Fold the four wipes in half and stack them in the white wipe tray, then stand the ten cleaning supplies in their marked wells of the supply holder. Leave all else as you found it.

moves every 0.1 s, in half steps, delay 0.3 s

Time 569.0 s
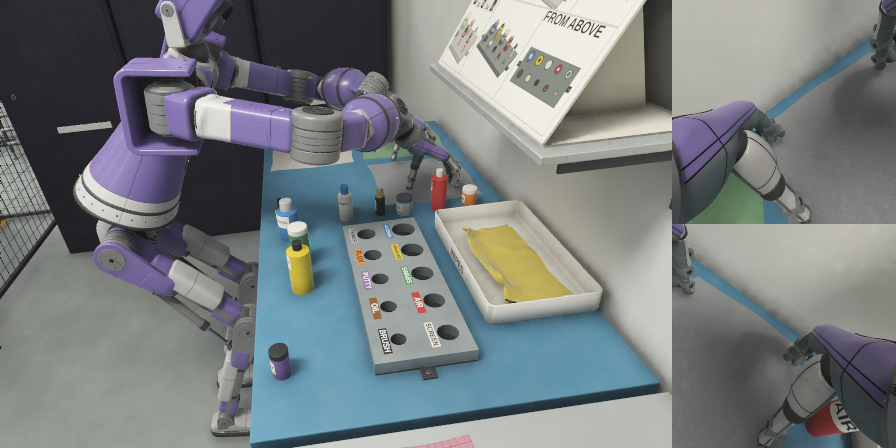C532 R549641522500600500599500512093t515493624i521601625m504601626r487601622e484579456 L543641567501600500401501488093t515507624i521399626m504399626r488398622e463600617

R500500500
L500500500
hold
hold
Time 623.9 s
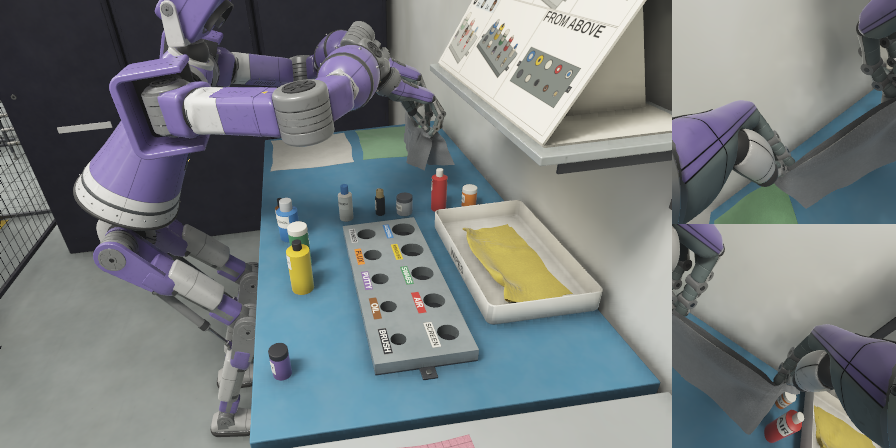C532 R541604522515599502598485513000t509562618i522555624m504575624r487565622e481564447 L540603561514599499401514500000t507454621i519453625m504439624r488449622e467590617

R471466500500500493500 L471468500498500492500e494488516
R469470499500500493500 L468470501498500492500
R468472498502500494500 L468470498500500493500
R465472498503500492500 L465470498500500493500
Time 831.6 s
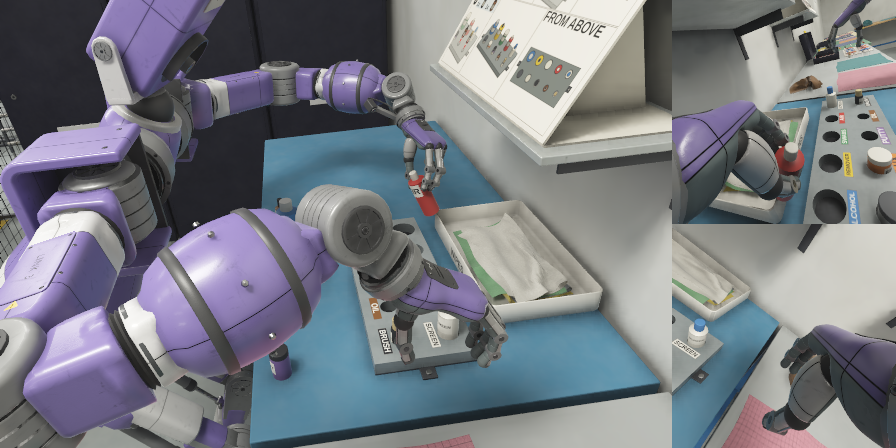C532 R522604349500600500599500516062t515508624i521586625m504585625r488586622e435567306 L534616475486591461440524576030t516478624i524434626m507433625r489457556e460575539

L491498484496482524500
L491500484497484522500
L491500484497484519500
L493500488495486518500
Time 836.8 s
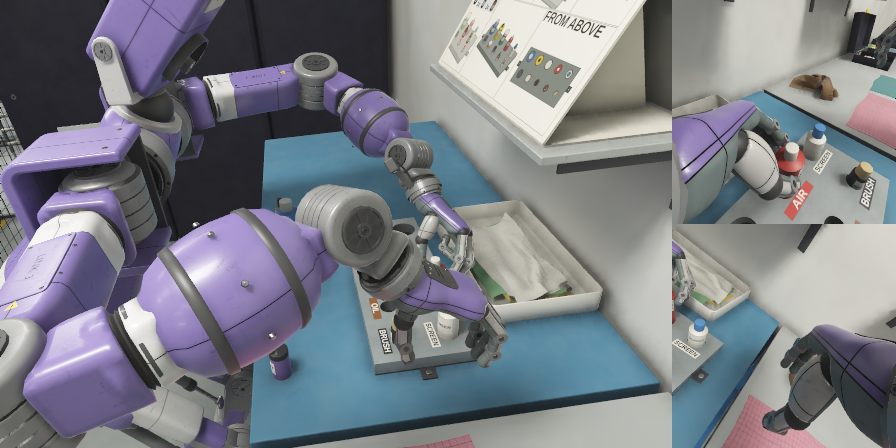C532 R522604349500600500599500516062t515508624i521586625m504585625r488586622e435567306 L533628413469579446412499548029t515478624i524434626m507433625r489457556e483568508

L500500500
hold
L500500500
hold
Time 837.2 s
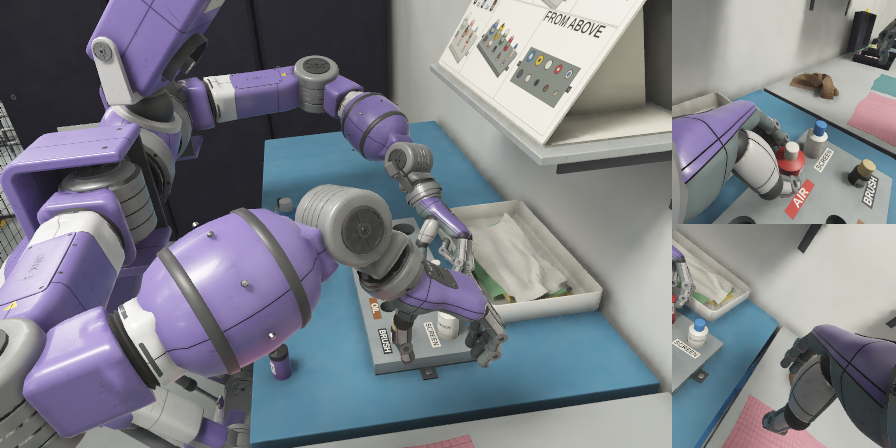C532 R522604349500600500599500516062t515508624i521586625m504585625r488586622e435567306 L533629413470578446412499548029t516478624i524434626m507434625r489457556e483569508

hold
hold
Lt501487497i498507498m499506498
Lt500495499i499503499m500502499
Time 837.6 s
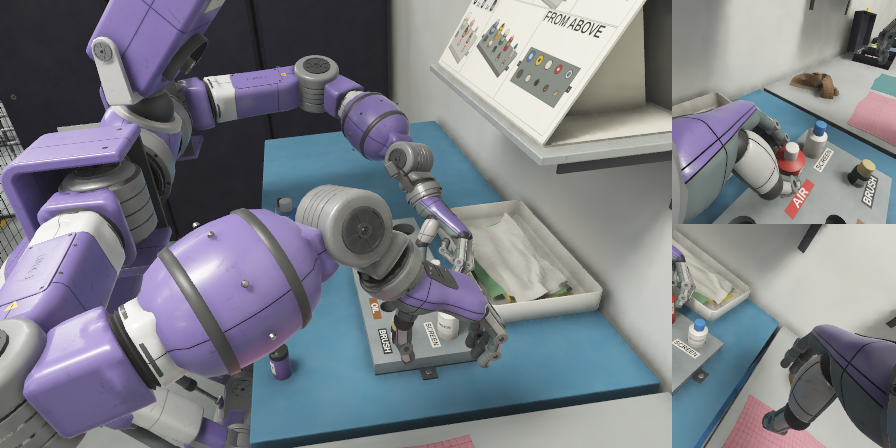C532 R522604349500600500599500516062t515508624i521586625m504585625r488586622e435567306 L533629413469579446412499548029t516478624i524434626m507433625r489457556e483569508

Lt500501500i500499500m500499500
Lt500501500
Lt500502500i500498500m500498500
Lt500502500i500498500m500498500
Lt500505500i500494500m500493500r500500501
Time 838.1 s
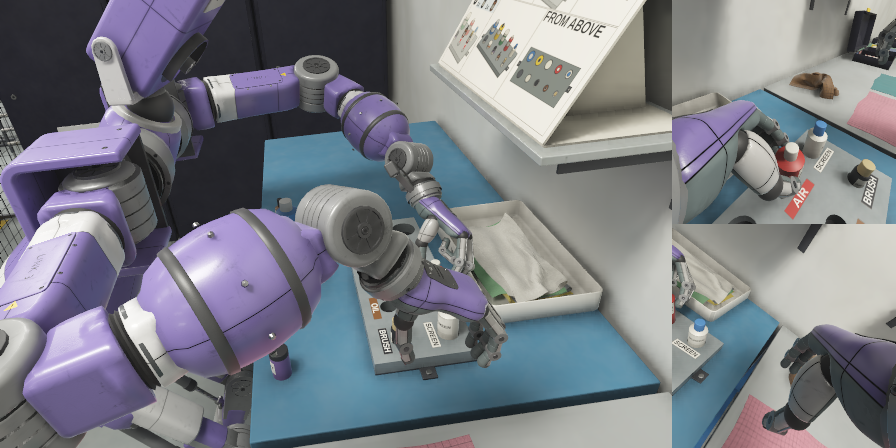C532 R522604349500600500599500516062t515508624i521586625m504585625r488586622e435567306 L533629413470579446412499548032t516480624i524432626m507432625r489457556e483569508

Lt500509500i500488500m500488500r500501505
Lt499507500i500489500
Lt499503500r500501505
Lr501501505
hold
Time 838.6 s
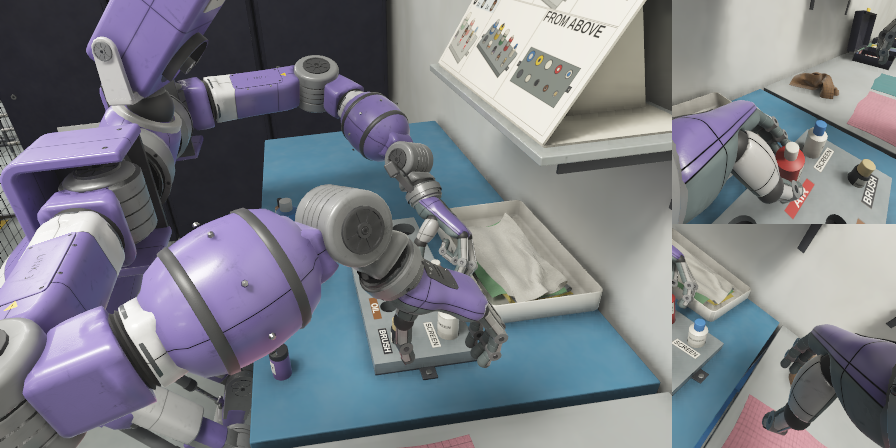C532 R522604349500600500599500516062t515508624i521586625m504585625r487586622e435567306 L533629413470579446412499548048t516486624i524423626m507423625r489458559e483569508

Lr501501504
Lr500501502
hold
hold
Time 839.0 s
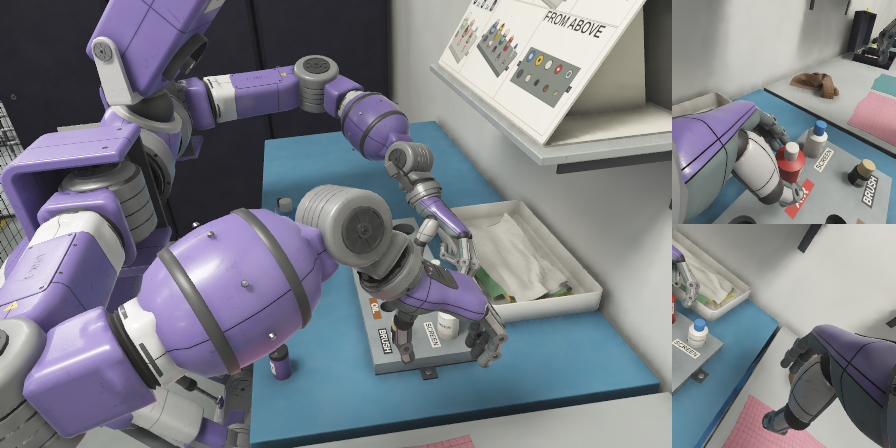C532 R522604349500600500599500516062t515508624i521586625m504585625r488586622e435567306 L533629413470579446412499548054t515488624i524419626m507419625r490459565e483569508

hold
Rt500496501i501505501m500503501r500495499
Rt500489501i501511501m501510501r500477491
Rt500483499i502517499m502516500r502458469
Rt500484498i502512499m502517499r502461453
Ri502508499m501512499r503478458
Ri501504499
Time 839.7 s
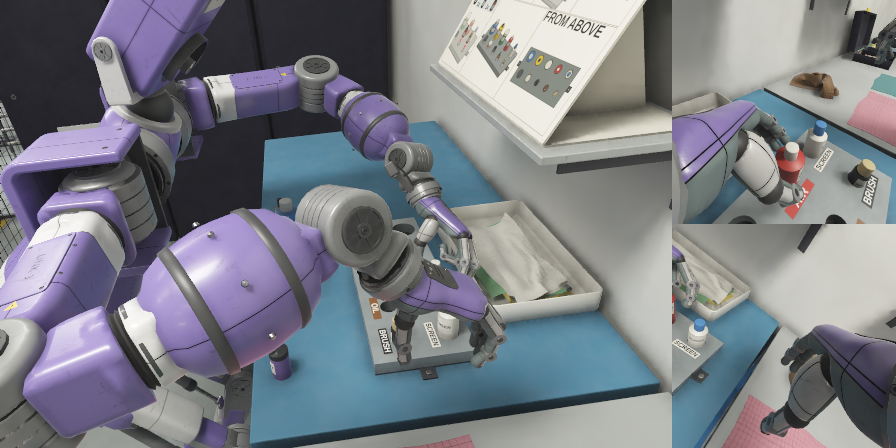C532 R522604349500600500599500516077t515501625i522594626m505591626r487571617e435567306 L533629413470579446412499548054t515488624i524419626m507419625r490460566e483569508

Rr501499492
Rr500500495
Rt500505501i500493501m500495500 L502498501t500499500i500501500
Rt500510501i500487501m500489500 L502494504
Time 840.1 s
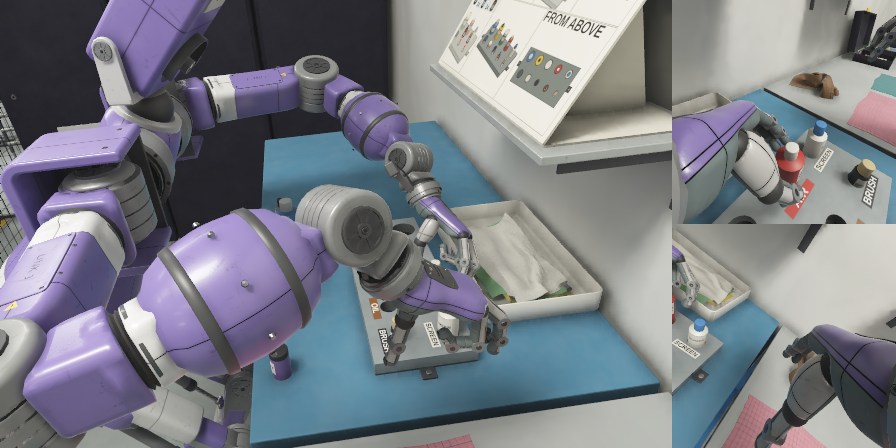C532 R522604349500600500599500516096t515488623i524605625m506606625r490540571e435567306 L533629413470579446412499548054t515488624i524419626m507419625r490460566e483569508

R499500502t500511501i500485501m500488500 L506486506
Rt500513500i500488500m500488500 L511474509
R499502504t500512500i500488500m500488500 L513466516
R497504508500498500500t500513500i500495500m500488500 L513460523
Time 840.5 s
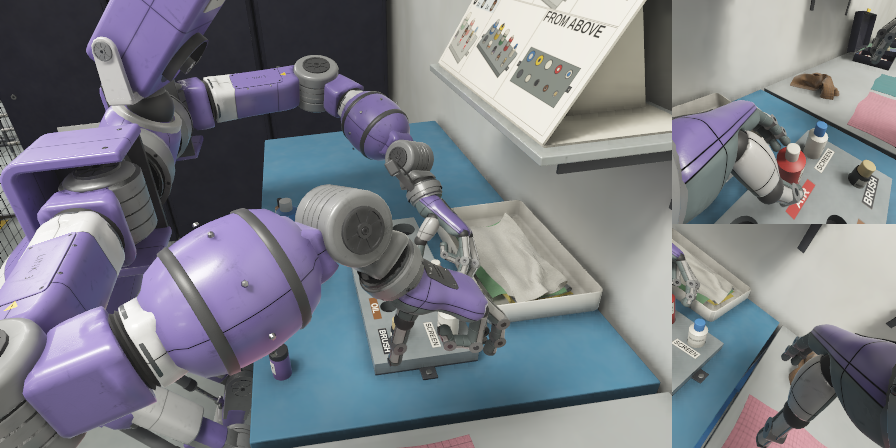C532 R522604349500600500599500516087t515495624i524595625m506599625r490540566e435567306 L533628413470579446412499548053t515487624i524420626m507419625r490460566e483569508

R496504514500496500500t500507500i500495500m500495500 L510460533503500499500
R495504518500496500500t500505500m500495500 L498468542
R493506524500494500500t500506500i500495500m500498500r500500499 L487476552507498497500e479466539
R491510532500492500500t500501500i500499500r500501500 L477480559511498495500e475450541
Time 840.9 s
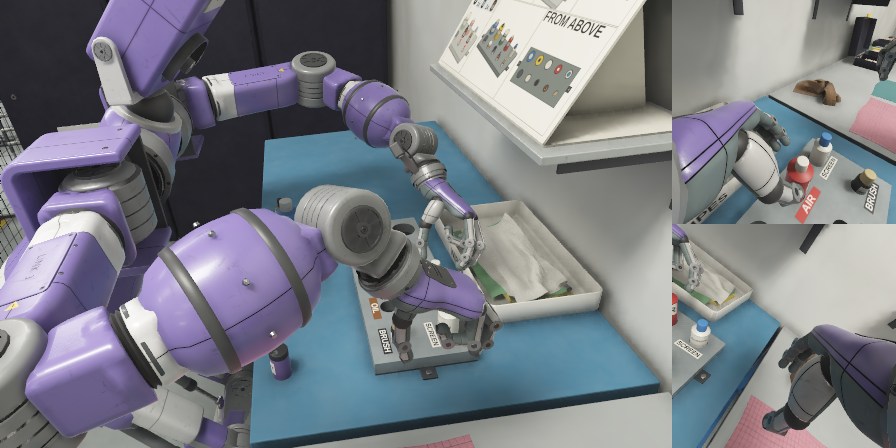C532 R522605350500600500599500516062t515508624i524583625m506586625r490540566e435567306 L535622416470579446412499548053t515487624i524420626m507419625r490460566e482567510

R489512538500492500500 L470480564517496492500e467440543
R488512543500490500500 L462482571520494492500e459434545
R487512544500490500500 L461484573523494491500e455430540
R487514544500490500500 L460492574523494491500e454438534
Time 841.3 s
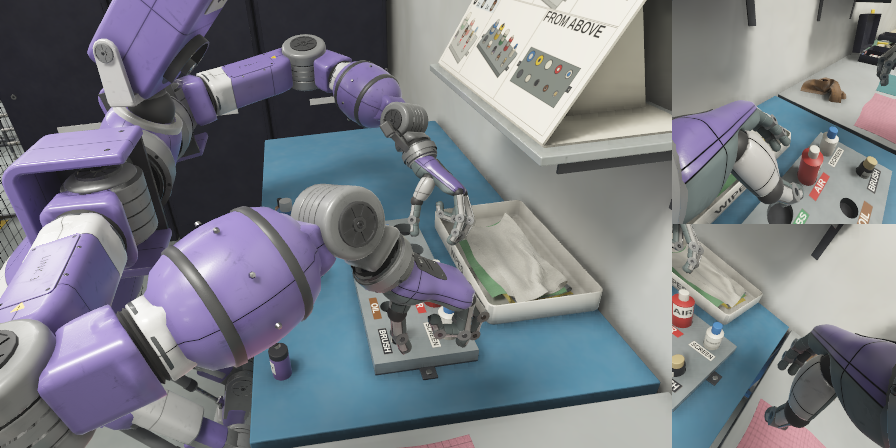C532 R520607356500600500598500521052t515514624i524580625m506582625r490540566e436568306 L533616429473583451412499547053t515487624i524420626m507419625r490460566e478560518

R488512543500490500500 L462492571523496491500e452460540
R490512541500490500500 L465496571523496491500e451488549
R489512538502492501500 L468498570520496492500e453514553
R490512537502492501500 L467498567519496493500e453526553
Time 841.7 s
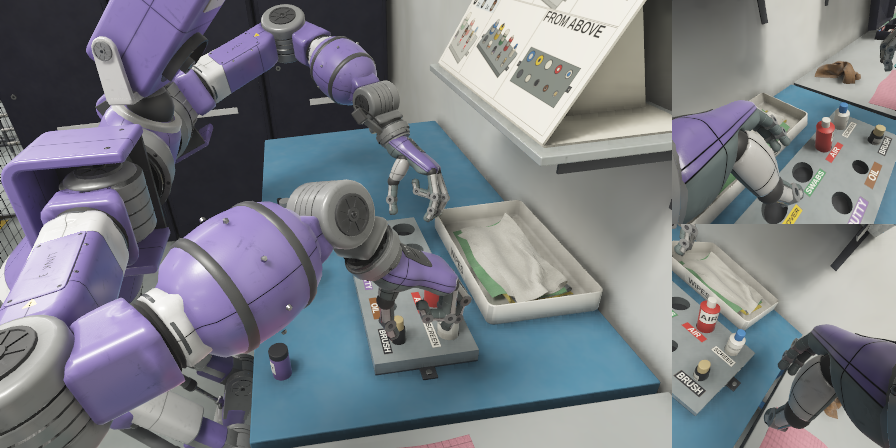C532 R517609365500600499596500528054t515512624i524581625m506582625r490541566e438568307 L525614445481591464409498542053t515487624i524420626m507419625r490460566e468546527

R490510537500492500500 L466498569519496493500e450528551
R490510537500492500500 L466500569520496492500e450522543
R490510537500492500500 L467500567520496492500e449512538
R491510535500492500500 L470498567517496492500e448518535
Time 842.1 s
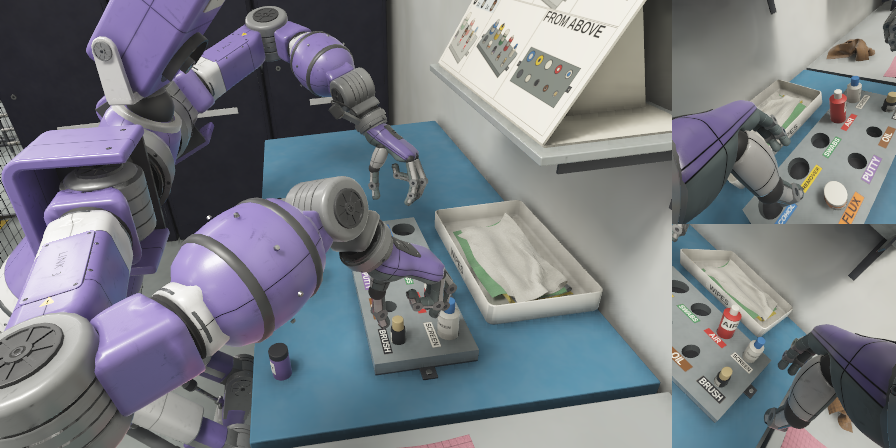C532 R515612373500600500594500534054t515512624i524581625m506582625r490541566e442568308 L518613460488597477408498539053t515487624i524420626m507419625r490460566e458547538

R491510532500492500500 L471500562516496494500e449526533
R492510531500492500500 L471500558516496494500e450518529
R492508523500494500500 L476500547513496494500
R495506518 L483500537511496495500
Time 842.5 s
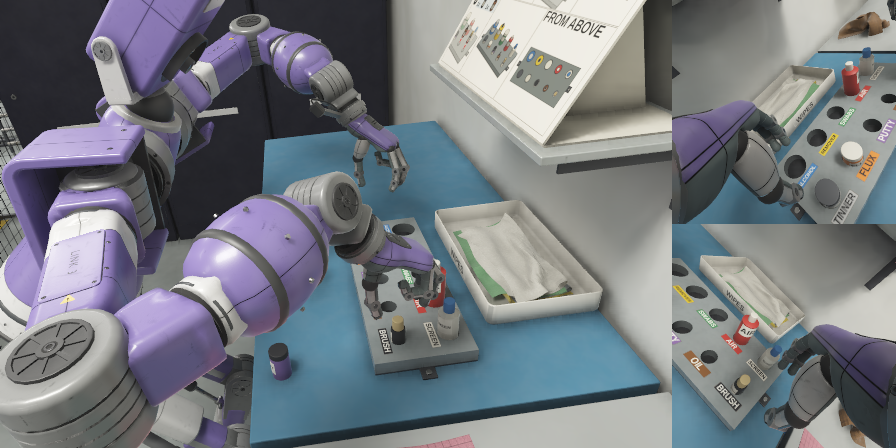C532 R513614381500600500592500540054t515512624i524581625m506582625r490541566e446569309 L511613475495599490406499535053t515487624i524420626m507419625r490460566e446551546

R497504512500498500500 L490500527508498498500
R499504509 L492500519506500499500
R498502506500498500500 L496500509503500499500
L498500503
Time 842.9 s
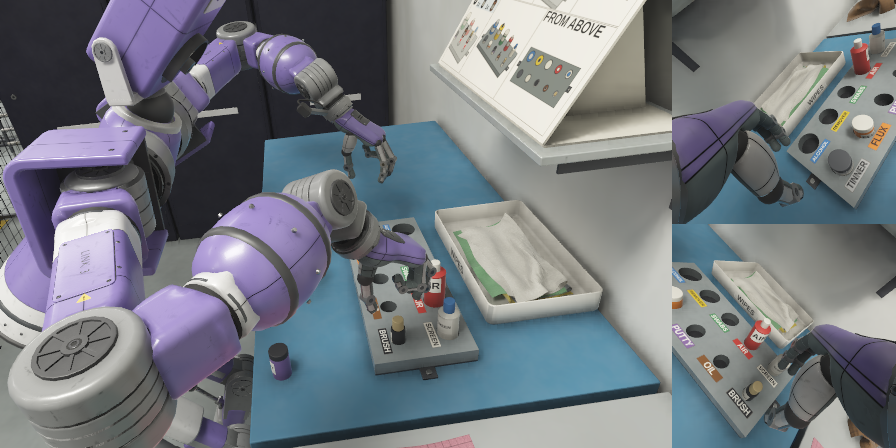C532 R511615386500600500590500543054t515512624i524581625m506582625r490541566e450569310 L507613485499600498405500533053t515487624i524420626m507419625r490460566e437554551

hold
hold
hold
B493500500
B480500500
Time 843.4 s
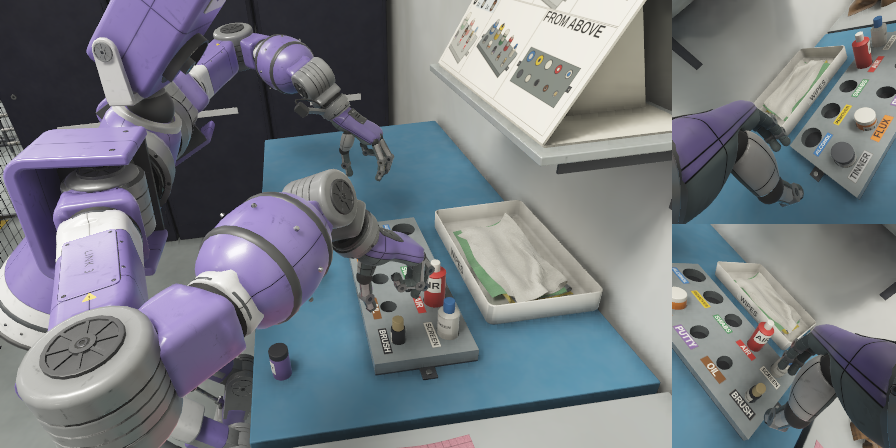C532 R511616387500600500590500544054t515512624i524581625m506582625r490541566e451570311 L506613487500600500405500532053t515487624i524420626m507419625r490460566e435555552

B464500500
R491496499501500498500 B452500500
R494496498 B444500500
B440500500
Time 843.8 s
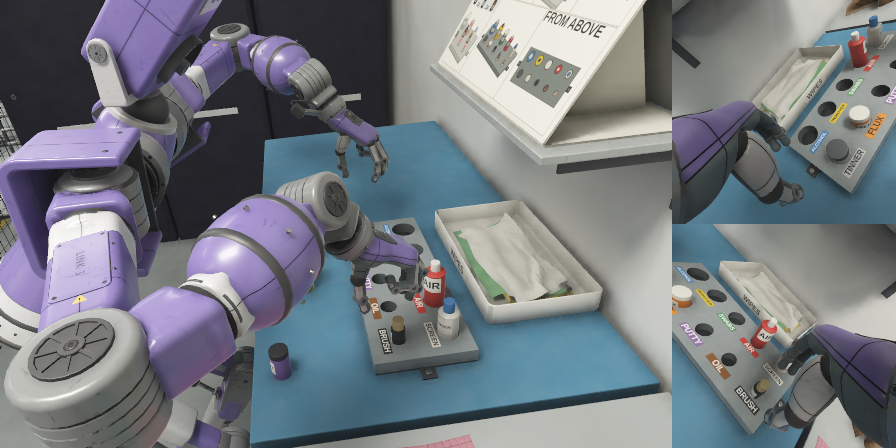C532 R507616386499600500590501544054t515512624i524581625m506582625r490541566e448570310 L502614486499600500405499532053t515487624i524420626m507419625r490460566e431555552

B443500500
B450500500
B460500500
B474500500
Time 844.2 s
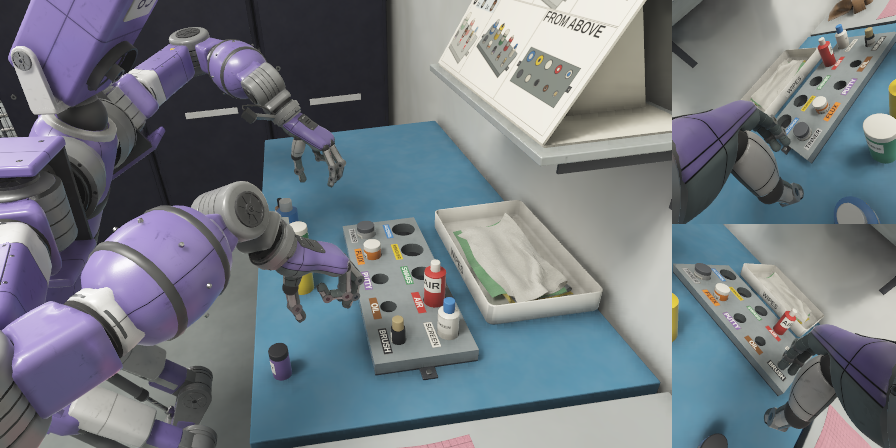C532 R486616383500600500590500544054t515512624i524581625m506582625r490541566e425570308 L480613484500600500405500532053t515487624i524420626m507419625r490460566e409555549

hold
hold
hold
hold
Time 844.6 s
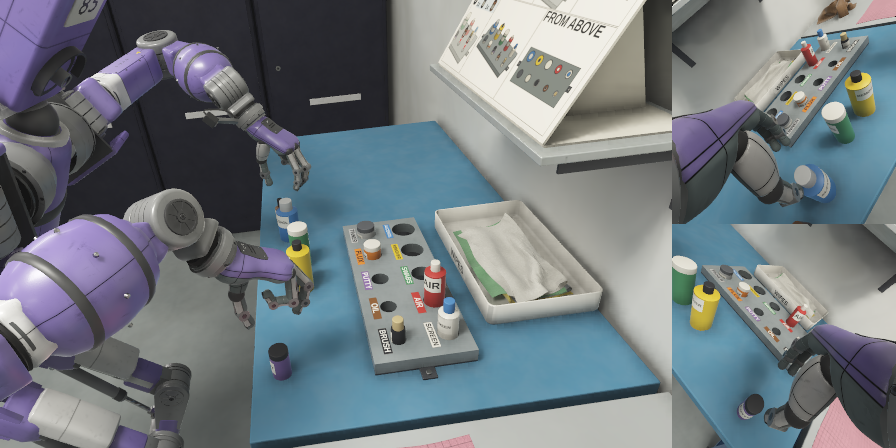C532 R467615381501600500590499544054t515512624i524581625m506582625r490541566e407570305 L461613482500600500405500532053t515487624i524420626m507419625r490460566e391555547

hold
hold
hold
hold
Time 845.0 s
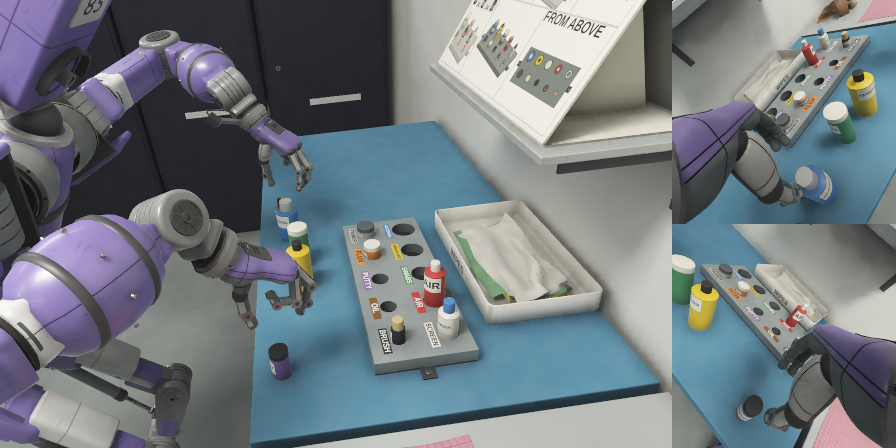C532 R468616381500600500590500544054t515512624i524581625m506582625r490541566e407570305 L463613482500600500405500532053t515487624i524420626m507419625r490460566e391555547

L497506501
L497512501
L496522502
L496528502
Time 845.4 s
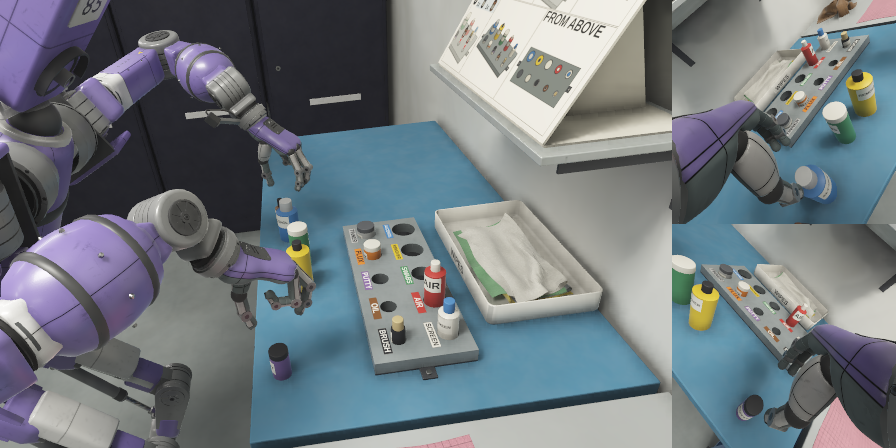C532 R468616381500600500590500544054t515512624i524581625m506582625r490541566e407570305 L463613482500600500405500532053t515487624i524420626m507419625r490460566e391555547

L496532502
L497534501
L498534499
L500532500
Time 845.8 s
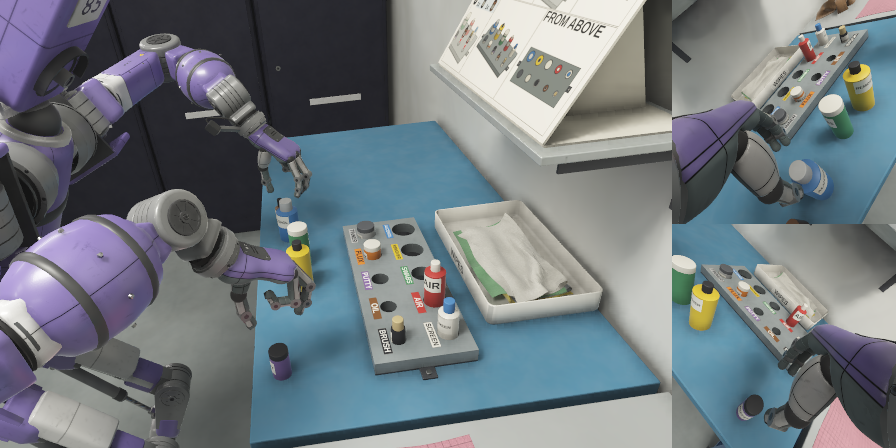C532 R468616381500600500590500544054t515512624i524581625m506582625r490541566e407570305 L462618482500600500405500532053t515487624i524420626m507419625r490460566e391557547

L500524500
L500516500
L500508500
hold
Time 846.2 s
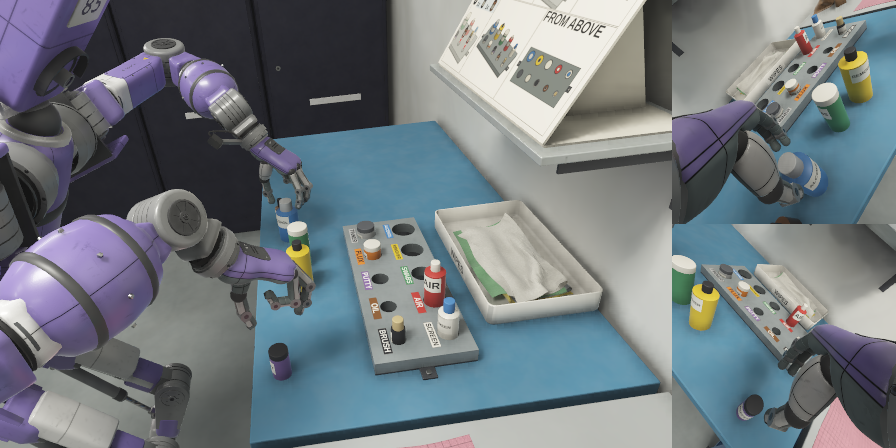C532 R468616381500600500590500544054t515512624i524581625m506582625r490541566e407570305 L462624482500600500405500532053t515487624i524420626m507419625r490460566e392560548

hold
L500500500498498499500t500497500i500503500m499502501
L502500501t500495500i500505500m499505501
Li500505500m500505500
Lt500496500i500506500m500506500
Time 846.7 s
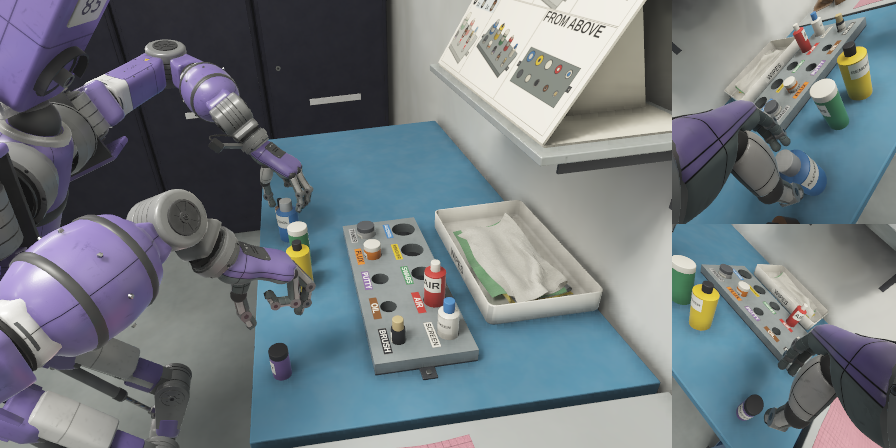C532 R468616381500600500590500544054t515512624i524581625m506582625r490541566e407570305 L462626482500600500405500532053t515487624i524420626m507419625r490460566e392560547

Lt500496500i500506500m500506500
Lt500496500i500506500m500505500
Lt500496500i500506500m500506500
Lt500496500i500506500m500506500
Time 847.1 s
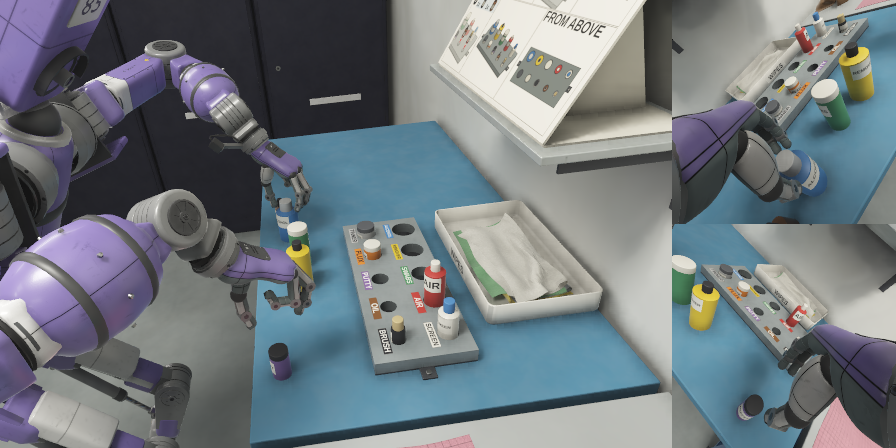C532 R468616381500600500590500544054t515512624i524581625m506582625r490541566e407570305 L462626482500600500405500532043t515482624i524425626m506424625r490460566e392561548

Lt500496500i500506500m500506500
Lt500495500i500506500m500506500
Lt500495500m500506500
Lt500495500i500501500m500506500
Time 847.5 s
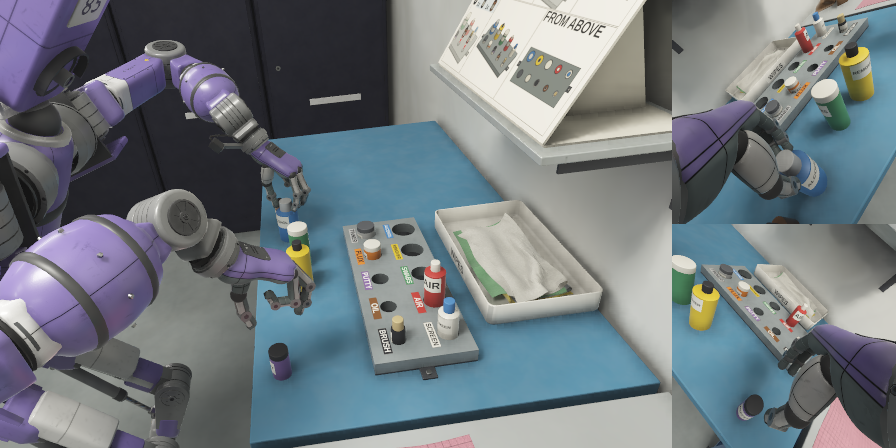C532 R468616381500600500590500544054t515512624i524581625m506582625r490541566e407570305 L462626482500600500405500532031t515478624i524433626m506432626r490460566e392561548

Lt500500499m500506499
Lt500500499i499500499m500506499
Lt500496499i499503499m500502499
Lt500489499i499506499m500502499r500500499
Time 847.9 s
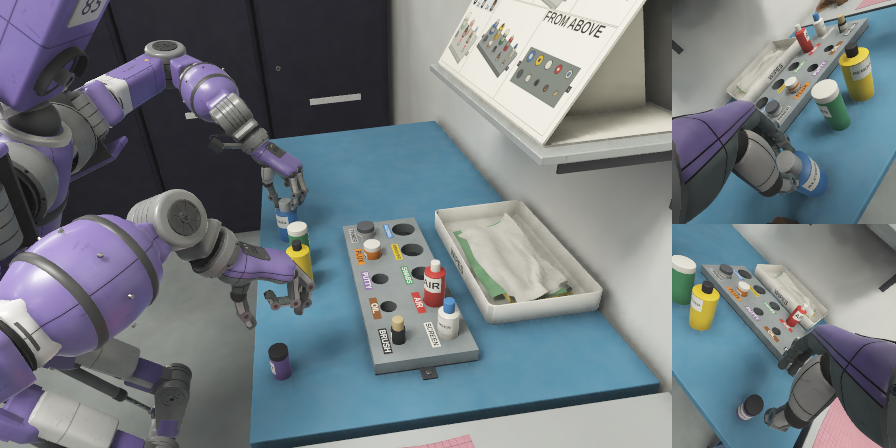C532 R468616381500600500590500544054t515512624i524581625m506582625r490541566e407570305 L462626482500600500405500532023t515475625i524437626m506438626r490460566e392561548

Lt501482496i499508498m500504498r500500497
Lt501479495i499509497m500507497
Lt501485497i499507498m500505498r500500497
L500498500t501486497r500500497
